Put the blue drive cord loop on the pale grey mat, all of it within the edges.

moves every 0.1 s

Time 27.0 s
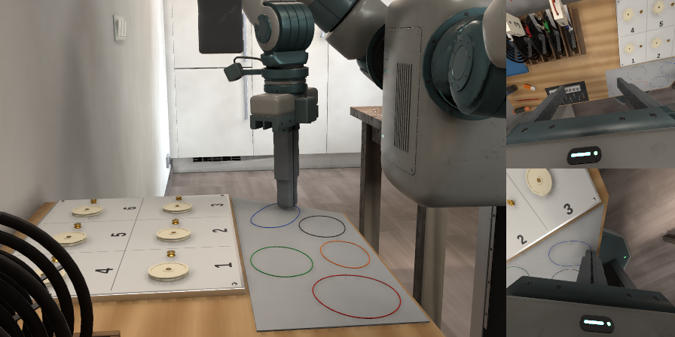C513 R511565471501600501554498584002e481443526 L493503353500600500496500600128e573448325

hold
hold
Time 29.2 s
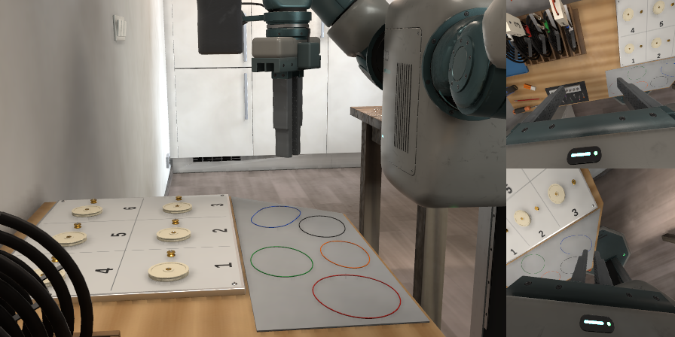C513 R511546470500600500554500584015e489434540 L493503353500600500496500600128e573448325

hold
hold
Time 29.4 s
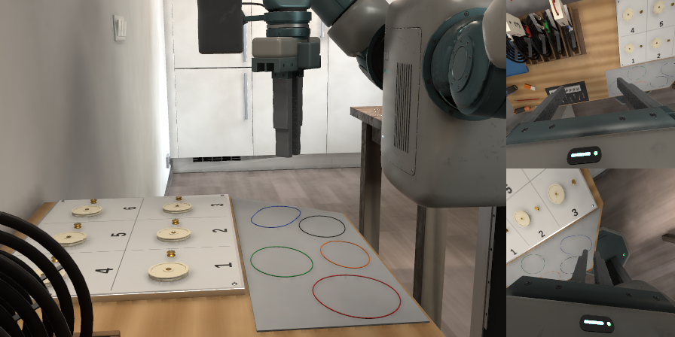C513 R511546470500600500554500584015e489434540 L493503353500600500496500600128e573448325

hold
hold
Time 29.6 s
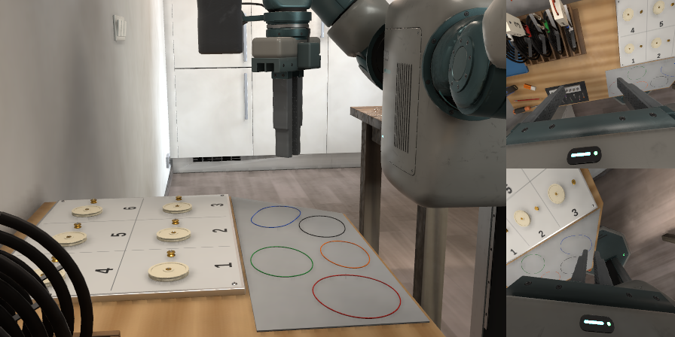C513 R511546470500600500554500584015e489434540 L493503353500600500496500600128e573448325

done
